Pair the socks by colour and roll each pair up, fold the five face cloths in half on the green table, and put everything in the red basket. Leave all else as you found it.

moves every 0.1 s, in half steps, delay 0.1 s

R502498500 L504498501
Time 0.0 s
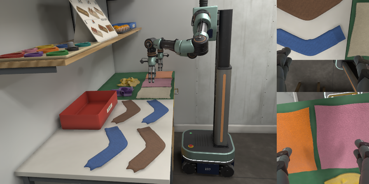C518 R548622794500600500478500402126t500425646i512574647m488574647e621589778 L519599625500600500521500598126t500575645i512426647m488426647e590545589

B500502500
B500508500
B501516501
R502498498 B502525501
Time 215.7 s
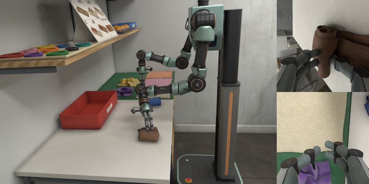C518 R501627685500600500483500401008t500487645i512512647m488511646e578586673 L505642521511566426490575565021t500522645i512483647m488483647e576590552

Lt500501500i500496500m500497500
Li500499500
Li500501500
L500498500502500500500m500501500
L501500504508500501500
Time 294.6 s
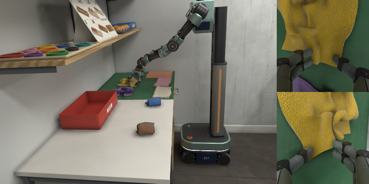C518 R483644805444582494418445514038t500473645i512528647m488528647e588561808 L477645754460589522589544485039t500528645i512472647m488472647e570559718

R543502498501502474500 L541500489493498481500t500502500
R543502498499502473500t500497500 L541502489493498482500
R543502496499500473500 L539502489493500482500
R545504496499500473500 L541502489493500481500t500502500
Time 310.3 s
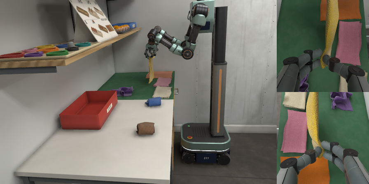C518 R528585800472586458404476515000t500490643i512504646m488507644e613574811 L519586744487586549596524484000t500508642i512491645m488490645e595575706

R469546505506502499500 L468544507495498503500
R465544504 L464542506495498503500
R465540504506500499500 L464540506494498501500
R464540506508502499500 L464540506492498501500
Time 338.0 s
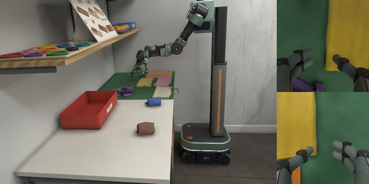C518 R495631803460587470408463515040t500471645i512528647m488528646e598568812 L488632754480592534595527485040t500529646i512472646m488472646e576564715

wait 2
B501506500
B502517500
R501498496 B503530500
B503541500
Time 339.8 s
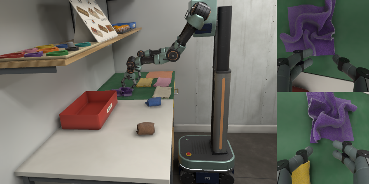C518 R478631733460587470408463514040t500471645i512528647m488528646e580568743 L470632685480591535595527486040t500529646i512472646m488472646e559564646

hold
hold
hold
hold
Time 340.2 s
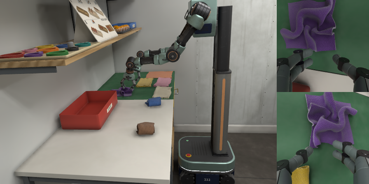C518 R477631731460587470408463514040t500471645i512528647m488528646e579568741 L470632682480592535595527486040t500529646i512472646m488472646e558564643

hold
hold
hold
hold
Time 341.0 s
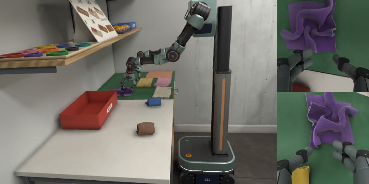C518 R477632731459586470409461514040t500471645i512528647m488528646e580568740 L470632684478591534595528485040t500529646i512472646m488472646e559564644

R504530491498498510500 L504516525500500510500
R503528492498500512500 L502518525500500510500
R505526495498498512500 L500522520500500512500
R503524496498498512500 L499524516501500514500
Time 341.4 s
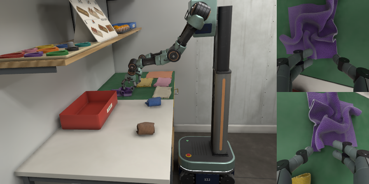C518 R477639729454583468411456514040t500471645i512528647m488528646e581569740 L470636689473590535593534485040t500529646i512472646m488472646e560564647

R494518499498500510500 L496526509500500510500
R486510501499500506500 L493526503
R479506502 L491522503500500502500
R481508505 L494520501
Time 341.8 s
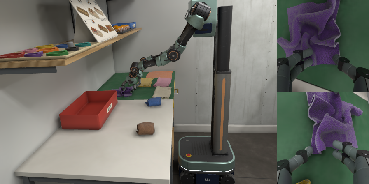C518 R476643729448579467414450514040t500471645i512528647m488528646e580568741 L468642691467588535590540485040t500529646i512472646m488472646e559563648

R487506502 L498512500
R496504501 L500504498
hold
hold
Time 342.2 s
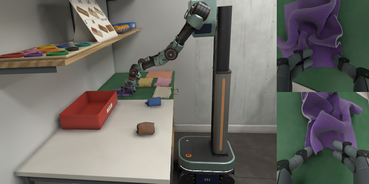C518 R472645729448579467415450514040t500471645i512528647m488528646e575565743 L467645691466588535590540485040t500529646i512472646m488472646e556561648

R506498501 L505498495
R512498502500500498500 L510498492502500498500
R524500504501500496500 L519500483503502496500
R532500506499500494500t500499501 L526498478501502496500t500501499
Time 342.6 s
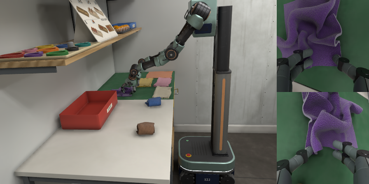C518 R473645730449579467414451514039t500472645i512528647m488528646e576566743 L468645691467588535590540486039t500528646i512472646m488472646e557562647

R540498505499500492500t500498501 L532498471501502496500
R544498506497500491500 L536498468503502494500t500502500
R546500506498500489500 L537500466503502492500
R544500506498500489500t500498500 L536500468503500492500
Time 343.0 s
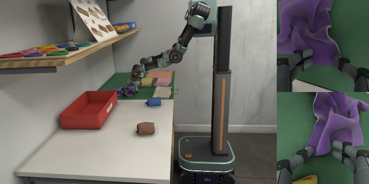C518 R481645731453582466412455514039t500472646i512528647m488528646e583570742 L474646685470588537592537485040t500529645i512472646m488472646e564567644

R544500504500500490500t500497500 L536500470503500492500t500497500i500502500m500503500
R546500504499500492500 L540500471503502494500t500493498i500505499m500505499
R546502502497500491500 L541498473503502494500t500501500i500500501m500500501
R549502501498500489500 L543500473503502492500
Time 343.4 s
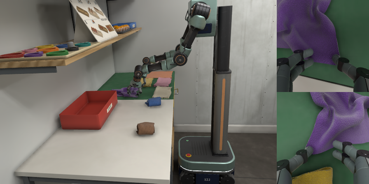C518 R490645732459584466409462515040t500471645i512528647m488528646e590573742 L481646679475589539593533485035t500526645i512473646m488474646e571572639

R547500498498498489500 L543500477503502492500i500498501m500497501
R545500498498498489500 L542500479503502492500m500499500
R545500496498500489500t500501500 L542500481503500492500
R545500496500500490500 L544500483501500492500
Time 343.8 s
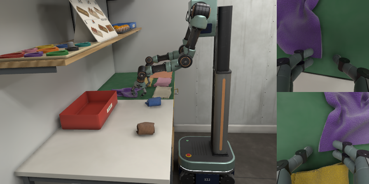C518 R500646732466587464406469515042t500469646i512528647m488528646e596575742 L490646674480589541595528485039t500529645i512472647m488472647e578575635

R542500493500500490500 L543500485501502492500
R536500494497500491500t500501500 L537498488503502494500
R525500494 L526500492
R517500497499500496500 L515500497500500498500
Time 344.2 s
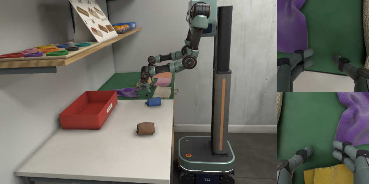C518 R508646731472589463404476515041t500470646i512528647m488528646e602577741 L499646671485589543596524484040t500529645i512472647m488472647e584577632

L506498499500500498500
R502498500
hold
hold
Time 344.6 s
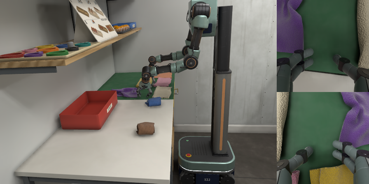C518 R510647730473589463404478516040t500471646i512528647m488528646e603577741 L501646670486589543596523484040t500529645i512472647m488472647e585577632

R502492500502500498500 L502492498498500500500
R498484500503500496500 L498484500496500497500
R487472502505500493500 L487472504495500493500
R475466504508500489500 L474466508492498490500
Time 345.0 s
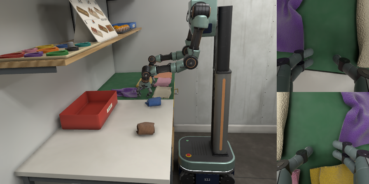C518 R510645730475590464403479515040t500471646i512528647m488528646e602577741 L501645670487590542596521484040t500529645i512472647m488472647e585577632

R461472501515500484500 L463472516484498487500
R452480496520500481500 L455482523478498486500
R445486492522500480500 L446486531478498486500
R445490492522500482500 L445490533480498486500
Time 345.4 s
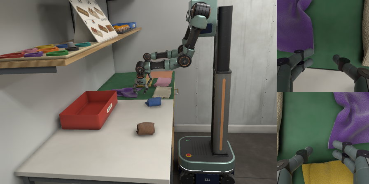C518 R503640731484595473402488514040t500471646i512528647m488528646e590573738 L493640673494594532598511484040t500529645i512472647m488472647e574573638

R451492491517498487500 L454492528484500489500
R461492491512498492500 L465492524487500494500
R477494494507500495500 L479494517492500497500
R489496496505500497500 L488494508496500499500
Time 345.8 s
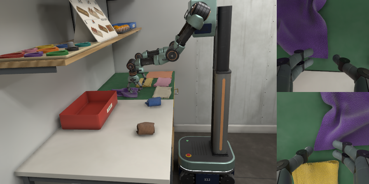C518 R493639729494598484401496512040t500471646i512528647m488528646e573564735 L484639678502598522599502483040t500529645i512472647m488472647e556562646

L496496501
hold
hold
hold
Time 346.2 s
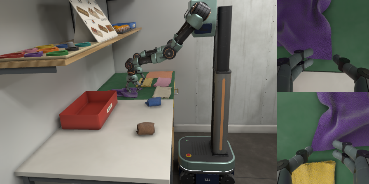C518 R490639729497599486401498512040t500471646i512528647m488528646e570561735 L481639680503598519599500483040t500529645i512472647m488472647e553559647

R502502500 L502502500
R502514500e494512501 L502514500e494512501
R502526500e496528501 L502526498e494528501
R502532500e496536501 L504532499e496536499
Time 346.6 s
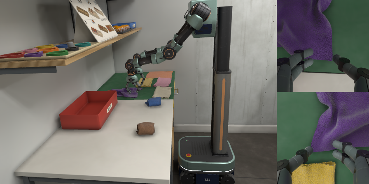C518 R490641729496599486401498512040t500471646i512528647m488528646e569562735 L481641680503598519599500483040t500529645i512472647m488472647e553560647

R500520500e496524501 L502522500e496522501
R502506500
hold
hold
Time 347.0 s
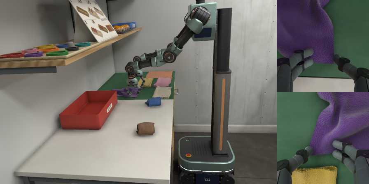C518 R490645729497599486401498512040t500471646i512528647m488528646e570568735 L481645680503598519599500484040t500529645i512472647m488472647e553566647

hold
hold
R500500498504498499500 L500498502496500499500
R501500496506498499500 L497498504492502501500
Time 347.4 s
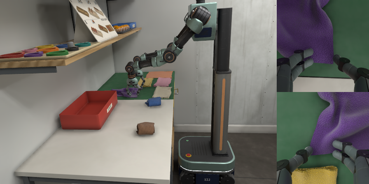C518 R490645729497599487401498512040t500471646i512528647m488528646e570567735 L481646680503598519599500484040t500529645i512472647m488472647e553566647

R499500494509496497500 L495500507487502502500
R501502494511494496500 L494502509485504503500
R499502494509494497500 L496500509487504502500
R501500496506496499500 L497498504491502503500
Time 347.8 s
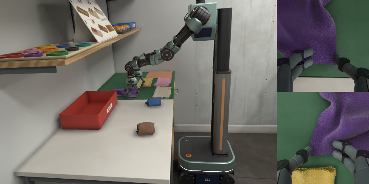C518 R489646728499600493400500508040t500471646i512528647m488528646e567565734 L479646682502600510598500481040t500529645i512472647m488472647e550562650

L500498500496500501500
hold
L504496499
hold
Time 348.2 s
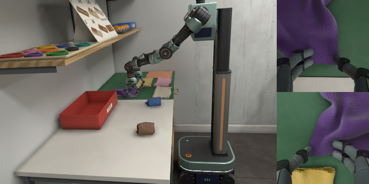C518 R489646728500600495400500507040t500471646i512528647m488528646e566564733 L479646682502600507598500481040t500529645i512472647m488472647e548560651

hold
R502500500 L504498501
R502504500 L504504501
R502510500 L502510500
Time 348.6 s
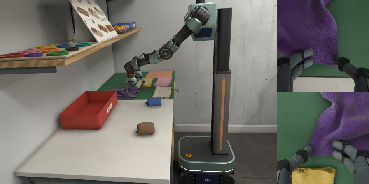C518 R489647728500600495400500507040t500471646i512528647m488528646e566564733 L479647682502600507598500481040t500529645i512472647m488472647e548560651

R504512499 L502512498
R504512499 L502512498
R504512499m500501501
R504510499 Lm500498501
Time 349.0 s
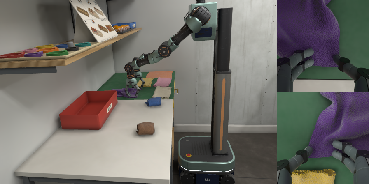C518 R489648728499600495400499507040t500471645i512528646m488528646e565563733 L478648682501600507598500481039t500530645i512473646m488474646e545557651

R504508499 L507506497t500499500i500498500m500497501
R504506499
hold
Rt500501500 Lm500496501
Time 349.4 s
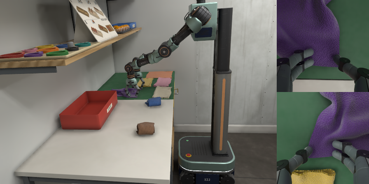C518 R489648728499600495400499507040t500470646i512528646m488527646e564562734 L479648682501600507598500481039t500530645i512473646m488473646e545557651

Lt500499501m500496502
Li500498501
Rt500505500i500496500m500497501 Lt500496500i500503500m500501501
Rm500496501 Lt500494500i500504500m500504501
Rt500505500i500495500 Li500505500
Rt500506500i500495500m500495500 Li500505500m500504500
Rt500506500i500495500m500494500 L507504497t500494499i500505500m500505500
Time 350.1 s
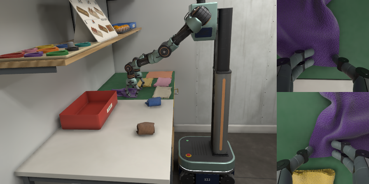C518 R489648728499600495400499507036t500472646i512525646m488526647e564562734 L478648682501600507598500481035t500527646i512475647m488474646e545557651

Rt500502499i500495500 Lt500498499i500505500
R506506499t500501499i500495500m500499500 Li500505500m500501500
R508506499i500495500 L507506497t500501500i500505500
Ri500495500 L509506497i500505500m500499500
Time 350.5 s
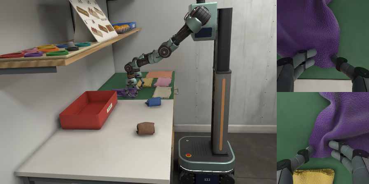C518 R488648728499600495400499507032t500473646i512520647m488525647e564562733 L478648682501600507598501481030t500525645i512480647m488475647e546557651

Ri500494500 Li500506499
Ri500494500 Li500506500
Ri500494499 Li500506500
Ri500493499 Li500506500
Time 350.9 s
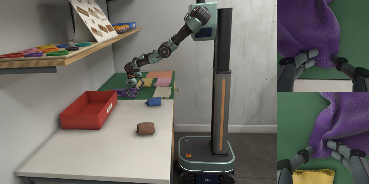C518 R489648728498600495400499507031t500473645i512516647m488525647e565563733 L478648682501600507598501481028t500525645i512484647m488475646e545557651

Ri500493499 Li500507499
Ri500493499 Lt500499500i500504499
Ri500493499 Lt500489497i500511496m500507499
R508508499t500505499i500494498m500496499 Lt500479492i500518492m500515496
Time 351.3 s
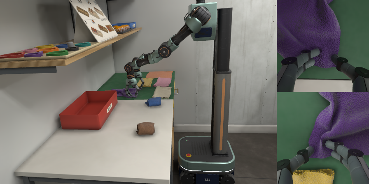C518 R488648728498600495400499507029t500473645i512513648m488525647e565563733 L478648682501600507598501481027t500525646i512485648m488476646e545557651

Rt500516495i500486494m500488497 Lt500473488i500522489m500520493
R510506500t500525490i500479490m500481494 Lt500480491i500517492m500520493
Rt500524489i500479489m500480493 L509502497i500514494m500514495
Rt500516493i500485493m500482494 L506502499t500486494i500515494m500509498
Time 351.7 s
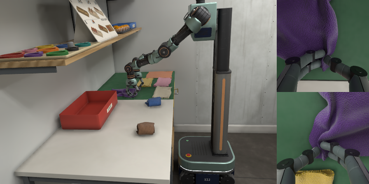C518 R488648728499600495400499507007t500487641i512503644m488518645e564563734 L478649682501600507598500481000t500509640i512496643m488489642e546557651

R509502497t500515494i500485494m500489497 Lm500508498
R506504499 L509502497t500485493i500516493m500508498
Rt500515493i500483492m500492497 L509504497t500484492m500509497
Rt500516492i500482492m500491497 Li500517492
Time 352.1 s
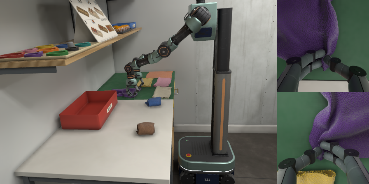C518 R489649728499600495400499507000t500489641i512503644m488508642e564563734 L478649682501600507598500481000t500509642i512497644m488491642e545556651

R506506499 Lt500483492
Lm500509497
Ri500482491m500491496 L508506499t500483491i500517492
Rt500517491 Lt500483491i500518492m500510497
Lm500510496
